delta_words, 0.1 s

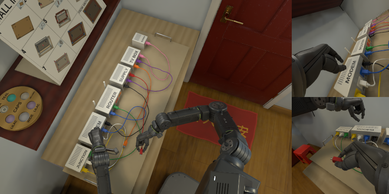R 14 1276 267, -6 66 -75, -99 7 15, 3, tips 13 29 104, 13 51 105, 5 38 53, -9 36 47, -18 35 42. L -212 1223 350, -15 88 44, 27 47 -84, 3, tips 13 -28 105, 13 -50 105, 5 -37 62, -8 -33 56, -18 -33 50. Base. Camera 1397, 3 91 41, 100 -3 0

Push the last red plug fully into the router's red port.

R right 0 close 3t502512496i501490497m500500500r500500500l500500500 L right 0t500500500i500500500m500500500r500500500l500500499 B500500500
